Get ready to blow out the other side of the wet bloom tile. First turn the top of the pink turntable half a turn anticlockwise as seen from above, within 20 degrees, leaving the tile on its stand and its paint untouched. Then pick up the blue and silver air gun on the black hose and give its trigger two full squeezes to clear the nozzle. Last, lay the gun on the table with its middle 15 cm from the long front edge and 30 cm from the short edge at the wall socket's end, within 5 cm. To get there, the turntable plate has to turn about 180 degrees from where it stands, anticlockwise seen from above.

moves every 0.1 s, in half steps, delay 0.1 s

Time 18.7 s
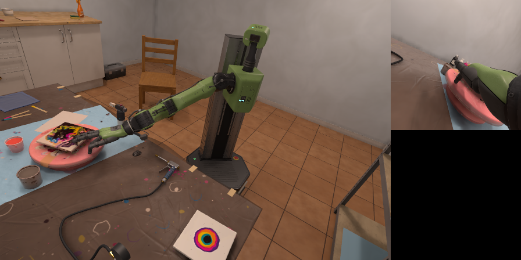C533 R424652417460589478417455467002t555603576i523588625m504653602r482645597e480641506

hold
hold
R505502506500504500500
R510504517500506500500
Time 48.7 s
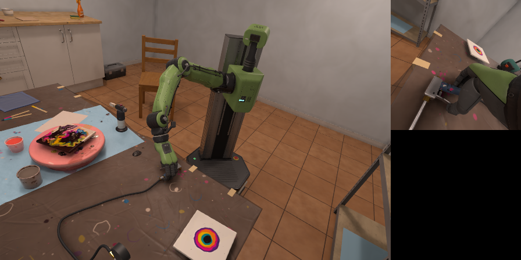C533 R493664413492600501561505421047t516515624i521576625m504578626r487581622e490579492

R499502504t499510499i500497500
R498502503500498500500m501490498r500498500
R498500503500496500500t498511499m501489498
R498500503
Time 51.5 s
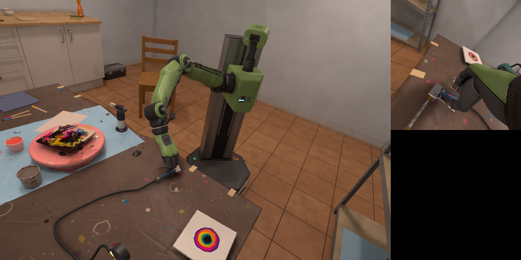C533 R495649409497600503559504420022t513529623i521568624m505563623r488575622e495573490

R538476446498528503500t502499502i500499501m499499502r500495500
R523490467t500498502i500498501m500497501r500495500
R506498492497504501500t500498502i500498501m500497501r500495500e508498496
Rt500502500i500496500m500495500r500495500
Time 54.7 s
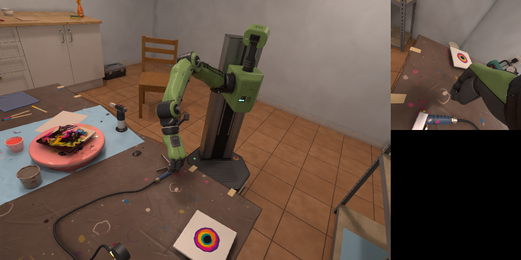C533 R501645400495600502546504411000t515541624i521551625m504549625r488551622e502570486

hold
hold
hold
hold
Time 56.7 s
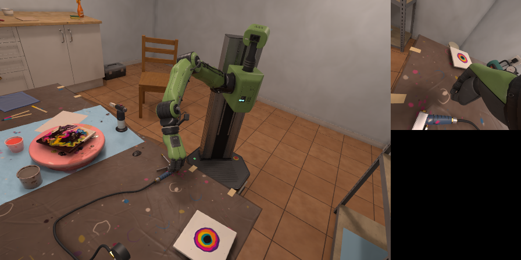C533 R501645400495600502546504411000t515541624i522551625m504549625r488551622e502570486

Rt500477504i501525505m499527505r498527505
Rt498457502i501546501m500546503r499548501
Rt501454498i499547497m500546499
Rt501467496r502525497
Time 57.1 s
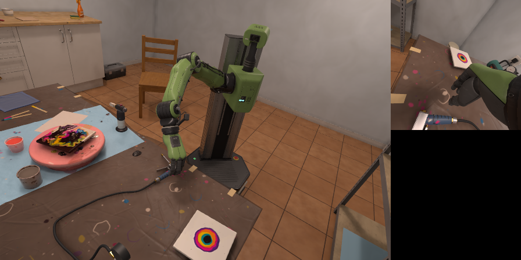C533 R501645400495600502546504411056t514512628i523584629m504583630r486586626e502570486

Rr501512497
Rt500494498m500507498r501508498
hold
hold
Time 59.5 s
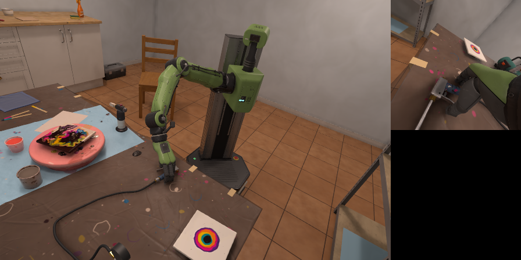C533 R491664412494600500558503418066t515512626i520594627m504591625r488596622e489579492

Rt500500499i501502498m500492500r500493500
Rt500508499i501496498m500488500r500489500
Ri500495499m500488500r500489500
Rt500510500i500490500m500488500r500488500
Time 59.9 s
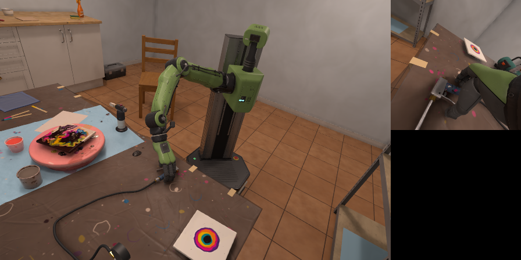C533 R491664412494600500558503418064t515509625i521593626m504584626r488587622e489579492

R501502498t500509500i500489500m500495500r500489500
Rt500503500i500490500m500494500r500495500
Rt500497500i500489500m500499500r500496500
Rt500502500i500501500m500498500r500499500
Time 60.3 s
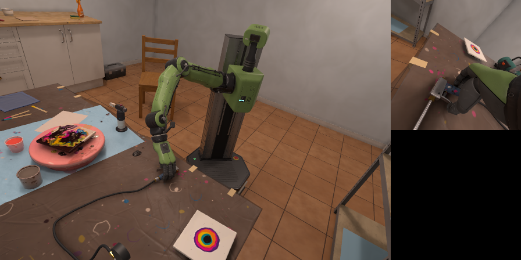C533 R491664412494600500557503418048t515515625i521580626m504577626r488578622e490579492

Rt500509499i500501499m500498499r500498500
R500502500500502500500t501516498i500498499m500493499r500498499
Rr500497499
Ri500495500m501492499
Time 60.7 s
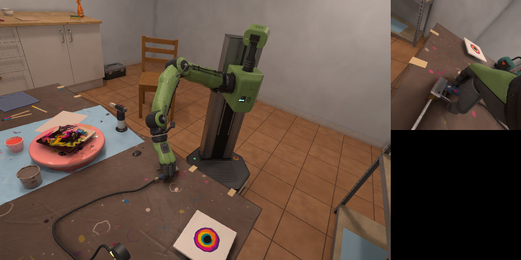C533 R491664412494600500557503418044t516518624i521577625m503576626r487577622e490579492

Rt499512498i500496500m501490498
Rm501490498
hold
Rt498510498i500499499m500492498
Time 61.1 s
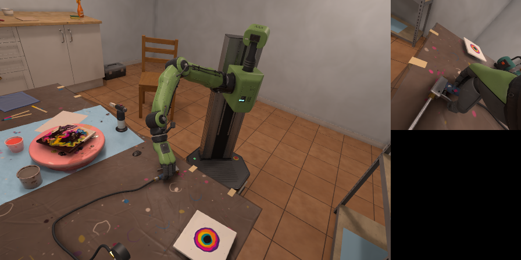C533 R491664412494600500557503418040t516519624i521574625m504575626r487576621e490579492

Rt498509499i500501500m500493499
Rt498507499m500494499
Rm501492498
Rt498507499m501493498r500499500
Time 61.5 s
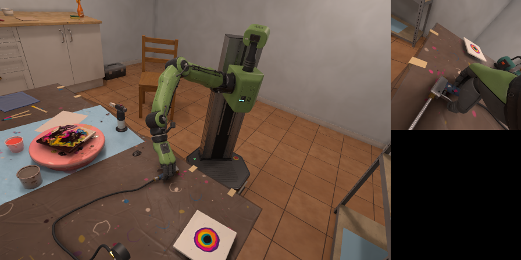C533 R491664412494600500557503418042t516518624i521575625m504575626r487576621e490579492

hold
Rt498508499
Rt498514498i500497500m500492498r500498500
Rt498516497i500496499m500491497
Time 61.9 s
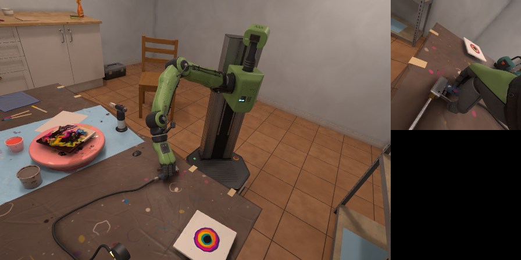C533 R491664412494600500557503418042t516518624i521575625m504575626r487576621e490579492

Rt498516497i500496499m500490498
Ri500496499m501489497r501497500
hold
hold
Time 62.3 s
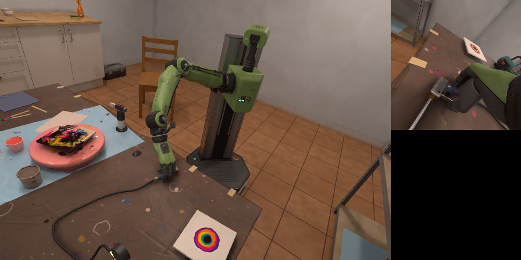C533 R491664412494600500557503418038t515521624i521573625m504574626r488575621e490579492

hold
hold
hold
R502494501500498500500
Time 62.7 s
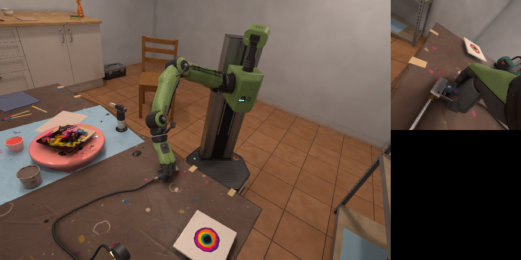C533 R491664412494600499557503418037t515521624i521573625m504574626r488575622e490579492

R502488501500494500500
R499480502500492500500
R500474500500490500500
R502464501500486500500
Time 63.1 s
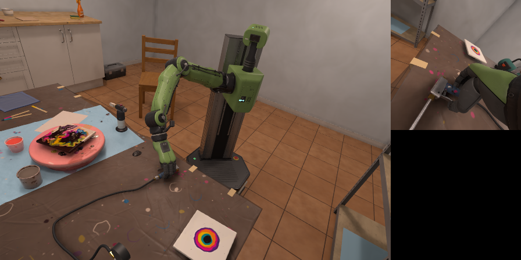C533 R491661412494600499561503420037t515520624i521572624m504574626r488574622e490578493

R500456500500484500500m500490498r500497500
R502450497500486500500
R506446492502492501500
R511448484502502501500
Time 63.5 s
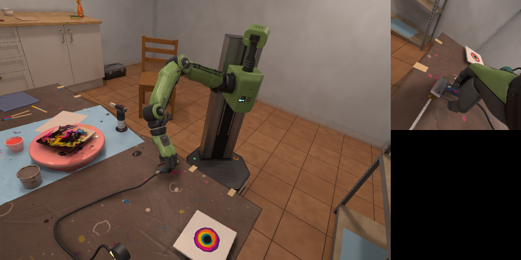C533 R492651412494600498569503427037t515520624i521572624m504573626r488574622e492575492

R517456475500512500500t499514497r500497499
R518472474500518500500
R517484475500518500500
R511492481500514500500
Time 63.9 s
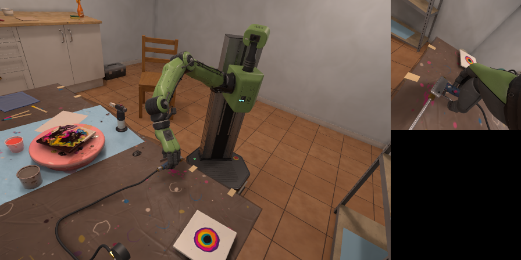C533 R495643406494600500562504421037t516521624i521572624m504573626r488573621e496572490

R507496486500510500500
R505498493
hold
hold
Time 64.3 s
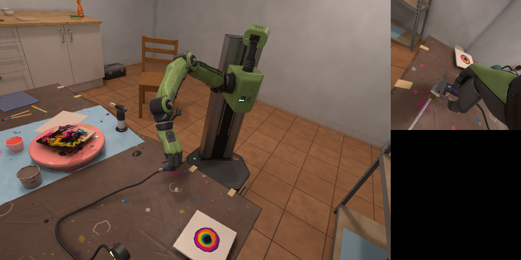C533 R496643404494600500557504418037t516521624i521572624m504573626r488573621e498571489

hold
hold
hold
hold
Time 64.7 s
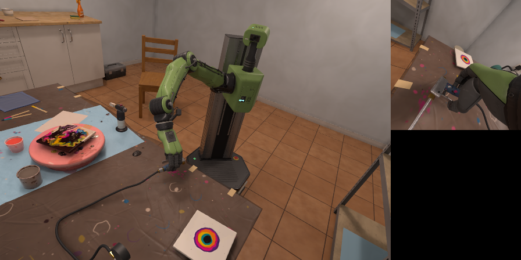C533 R496643404494600500557504418037t516521624i521572624m504573626r488573621e498571489

Rt499523494i499492499m501487496r500496500
Rt501535488i499485497m501484494r500495499
Rt501535488m501484494r500494499
Rt501533488i500484496m500482494r500493499
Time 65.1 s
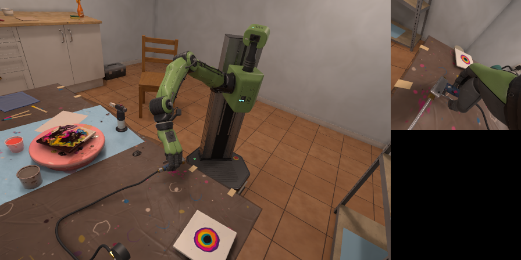C533 R496643404494600500557504418027t516528623i521569624m504571625r488571621e498571489

Rt500530488i500483495m500481493
Rr501494499
Rt499532487m502483494r501495499
hold
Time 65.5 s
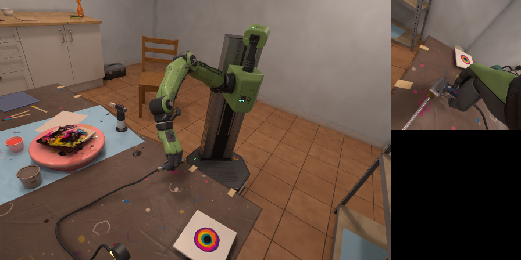C533 R496643404494600500557504418026t517527624i521567624m503568625r488568621e498571489

hold
hold
hold
Rt498521494i499491498m500490497r500497500
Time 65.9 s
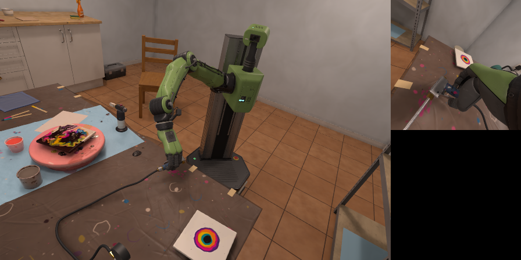C533 R496643404494600500557504418026t517527624i521567624m504568625r488568621e498571489

Rt500504500i500499500m500498500r500499500
Rt500499500i500501500m500501500r500501500
Rt500499500i500502500m500502500r500503500
Rt499503498i500501499m500502499r500503499
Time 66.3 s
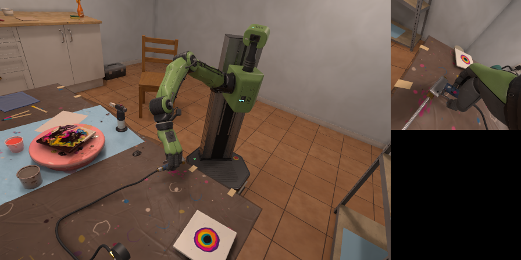C533 R496643404494600500557504418039t518517625i521571625m504572626r488570622e498571489

Rt499503499i500502500m500501499r500503499
Rt498505499i500503500r500502500
Rt497506499i500503501m500499499r500502500
Ri500499500m500497499
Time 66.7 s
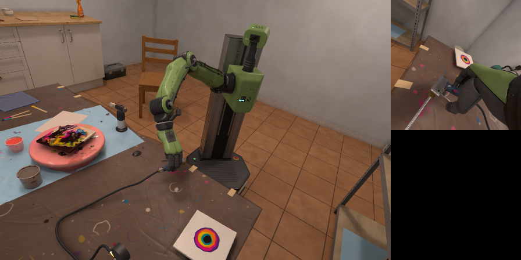C533 R496643404494600500557504418044t517516625i521575625m504575626r488575621e498571489

Rt499511499i500495500m500495499r500499500
Rt501515498i500491499m500495499
Rt500498500i500499500m500501500
Rt499493501i500503500
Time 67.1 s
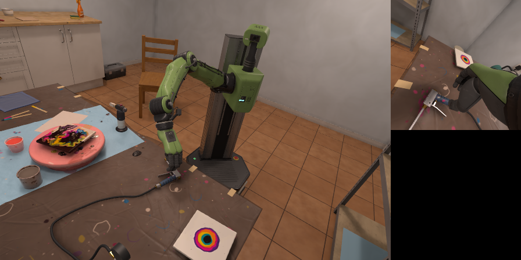C533 R496643404494600500557504418025t516529623i521569625m504570625r488574621e498571489

hold
hold
Rt500499500
hold
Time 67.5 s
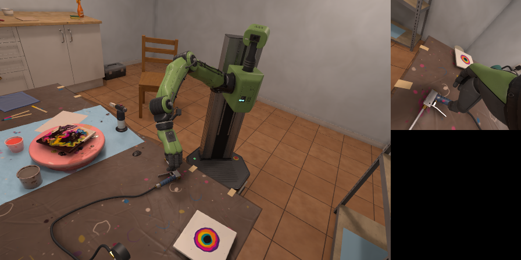C533 R496643404494600500557504418038t515520624i521574625m504573625r488574621e498571489

hold
hold
hold
hold
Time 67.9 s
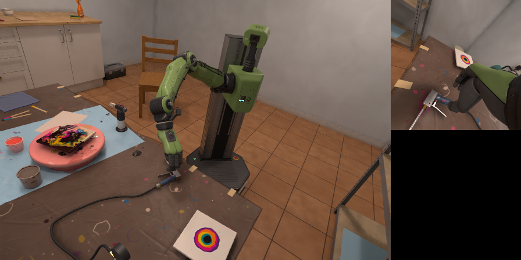C533 R496643404494600500557504418038t515520624i521574625m504573625r488574621e498571489

hold
Rt500505500i500496500m500495500r500495500
hold
Ri500496500r500495500
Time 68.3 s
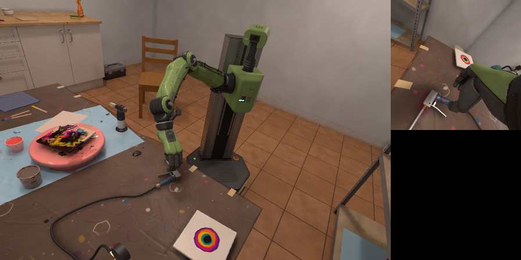C533 R496643404494600500557504418034t515522624i521572625m504571625r488572621e498571489

Rt500504500i500496500m500495500r500495500
Rt500504500i500496500r500495500
Ri500496500m500495500r500495500
Rt500504500i500496500m500495500r500495500
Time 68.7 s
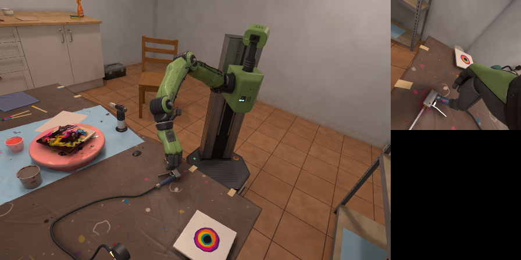C533 R496643404494600500557504418024t515527624i521567625m504565625r488565621e498571489

Rt500504500i500496500m500495500r500495500
Rt500504500i500496500m500495500r500495500
Rt500504500i500496500m500495500r500495500
Rt500504500i500496500m500495500r500495500
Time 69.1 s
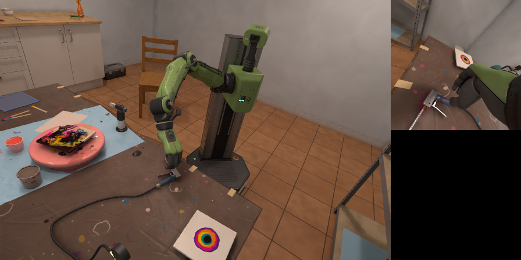C533 R496643404494600500557504418014t515532624i521562625m504559625r488559622e498571489

Rt500504500i500496500m500495500r500495500
Rt500504500i500496500m500495500r500495500
Rt500504500i500496500m500495500r500495500
Rt500504500i500496500
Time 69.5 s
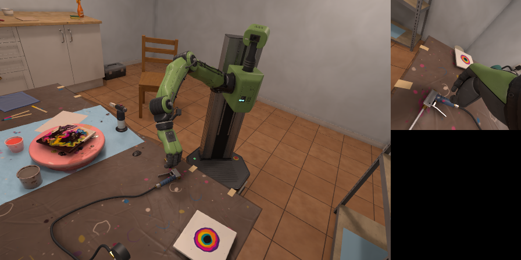C533 R496643404494600500557504418004t515536624i521558625m504553625r488553622e498571489

Rt500504500i500495500
Rt500505500i500495500
Rt500503499i500498499m500499499
Rt501514495i499492497m501496498
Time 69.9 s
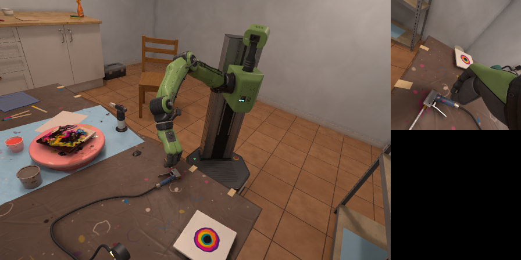C533 R496643404494600500557504418000t515541625i521553626m504551625r488551622e498571489

Rt503527487i498485493m501492496
Rt504529485i498483492m501491496
Rt503520491i500487494m500495497
Rt502510496i501492497m500498499
